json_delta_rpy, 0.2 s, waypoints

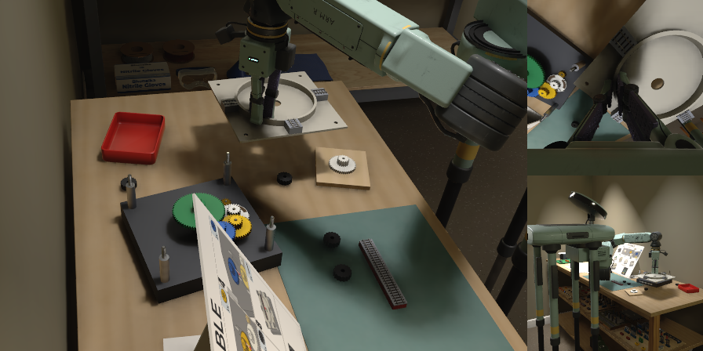R 631 -43 140, 1 0 -100, -64 -77 0, 7. Base. Camera 883 787 703, -24 -74 -63, -97 25 7

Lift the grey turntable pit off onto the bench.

{"arm": {"position": {"x": -36.7, "y": -45.0, "z": -0.3}, "rotation": {"roll": -0.3, "pitch": 0.5, "yaw": -1.5}, "grip": 0.00}, "base": {"forward": -0.1, "left": 0.1, "turn_left": 0.0}}
